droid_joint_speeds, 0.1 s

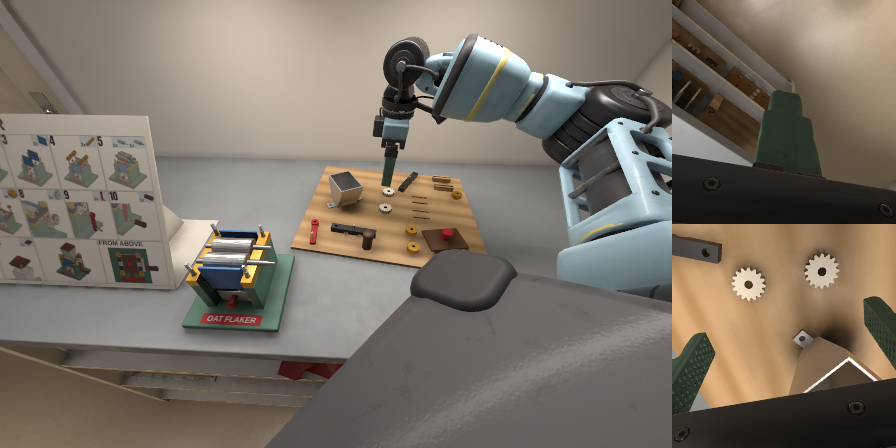R joints 146 74 -103 98 -82 100 168, 469 -472 108, 0 0 -100, -58 81 0, 110. L joints 166 69 -98 113 120 -115 34, 374 362 247, 0 0 -100, 26 97 0, 0. Torso joints 361. Base. Head -42 44. Camera 191 -55 386, 54 -48 -69, -67 -75 0

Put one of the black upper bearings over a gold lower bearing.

[-0.12, 0.15, 0.04, -0.63, -0.25, 0.02, 0.15, 0.00, 0.00, 0.01, 0.00, 0.00, -0.01, 0.00, -0.01, 1.00, 0.000, 0.000, 0.000, 0.00, 0.00, 0.00]
